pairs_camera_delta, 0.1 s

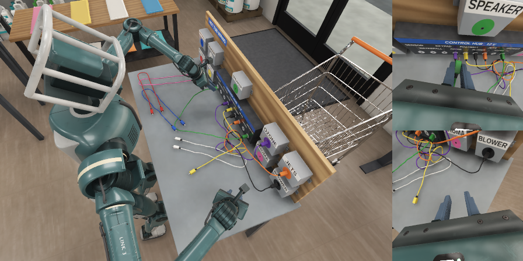R 149 250 835, 32 -1 95, 87 41 -29, 32. L 88 -222 1117, 64 37 68, 14 81 -57, 14. Base. Camera 1824, 1 -58 -82

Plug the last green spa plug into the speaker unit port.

R: position x=+0 y=+0 z=+0 | L: position x=+33 y=+17 z=-37 rotation rx=+0.0 ry=-4.9 rz=-6.9 grip=-14 | base forward=+0 left=+0 turn_left=+0.0
